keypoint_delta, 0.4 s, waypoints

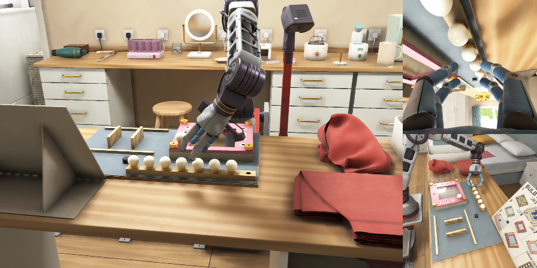R -29 421 954, -50 82 27, -48 0 -88, 40, tips 18 -28 147, 18 28 147, -18 27 146, -18 -28 146. Base. Camera 1314, -1 37 93, 100 2 0

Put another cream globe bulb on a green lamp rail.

R498526501504501502500501494t500500500i500500500m500500500r500500500 B500500500
